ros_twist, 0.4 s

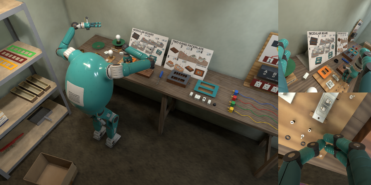R 423 -98 871, 4 -7 -100, 56 -82 8, 0, tips 0 -7 145, 12 5 146, -12 7 146. L 500 281 1194, 64 -76 -7, -70 -62 35, 126, tips 0 75 145, 12 -74 147, -12 -74 147. Base. Camera -862 -991 2171, 58 35 -73, 51 -86 0

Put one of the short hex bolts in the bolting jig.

right_twist: {linear: {x: 0.000, y: 0.000, z: 0.021}, angular: {x: 0.00, y: 0.00, z: 0.00}}
right_gripper: {position: 0.000}
right_thumb: {thumb_x: 0.000, thumb_y: 0.000, thumb_z: 0.000}
right_index: {index_x: 0.000, index_y: 0.000, index_z: 0.000}
right_middle: {middle_x: 0.000, middle_y: 0.000, middle_z: 0.000}
left_twist: {linear: {x: 0.000, y: 0.000, z: 0.000}, angular: {x: 0.00, y: 0.00, z: 0.00}}
left_gripper: {position: 0.126}
left_thumb: {thumb_x: 0.000, thumb_y: 0.000, thumb_z: 0.000}
left_index: {index_x: 0.000, index_y: 0.000, index_z: 0.000}
left_middle: {middle_x: 0.000, middle_y: 0.000, middle_z: 0.000}
cmd_vel: {linear: {x: 0.000, y: 0.000}, angular: {z: 0.000}}
